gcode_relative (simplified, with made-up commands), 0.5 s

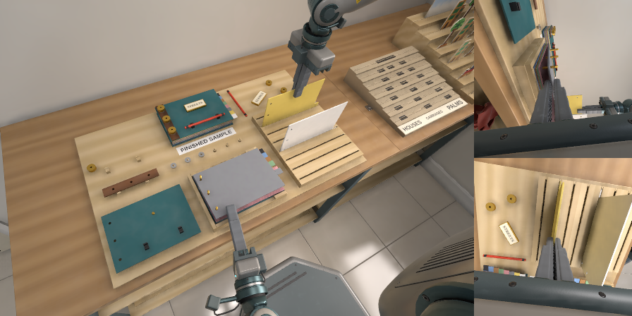R 622 -162 143, 0 0 -100, -100 1 0, 2. L 400 176 63, 96 -26 -9, 9 0 100, 6. Base. Camera 201 310 695, 45 -30 -84, -47 -88 6

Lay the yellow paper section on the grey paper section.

T1 G91 G1 X-0.4 Y0.5 Z70.6 A0.0 B0.0 C0.0 S0.0
T2 G91 G1 X-11.1 Y-3.4 Z-0.1 A0.0 B0.0 C0.0 S7.9
